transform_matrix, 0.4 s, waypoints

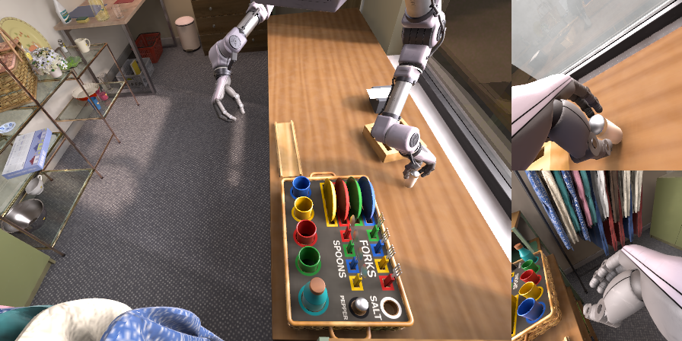R 177 -156 273, 9 72 -69, 96 -25 -14, 26, tips 15 26 125, 22 67 125, 5 67 125, -13 68 122, -33 68 109. L -16 452 66, 0 0 -100, 67 -74 0, 44, tips 15 -17 124, 23 -76 125, 5 -76 125, -11 -40 66, -27 -38 60. Base. Camera 751 333 851, -51 -39 -77, -52 85 -9
right matrix: 0.271 0.958 0.091 0.177 0.648 -0.252 0.719 -0.156 0.712 -0.136 -0.689 0.273; gripper: 0.026; thumb: 0.015 0.026 0.125; index: 0.022 0.067 0.125; middle: 0.005 0.067 0.125; ring: -0.013 0.068 0.122; little: -0.033 0.068 0.109
left matrix: 0.740 0.672 -0.002 -0.016 0.672 -0.740 -0.001 0.452 -0.002 0.000 -1.000 0.066; gripper: 0.044; thumb: 0.015 -0.017 0.124; index: 0.023 -0.076 0.125; middle: 0.005 -0.076 0.125; ring: -0.011 -0.040 0.066; little: -0.027 -0.038 0.060
base: 0.000 0.000 0.000

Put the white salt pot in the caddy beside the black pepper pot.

right matrix: 0.271 0.958 0.091 0.177 0.648 -0.251 0.719 -0.156 0.712 -0.136 -0.689 0.273; thumb: 0.015 0.026 0.124; index: 0.022 0.067 0.126; little: -0.032 0.068 0.109
left matrix: 0.740 0.673 0.001 -0.016 0.673 -0.740 0.002 0.452 0.002 -0.001 -1.000 0.063; gripper: 0.040; thumb: 0.015 -0.020 0.124; index: 0.023 -0.072 0.125; middle: 0.005 -0.073 0.125
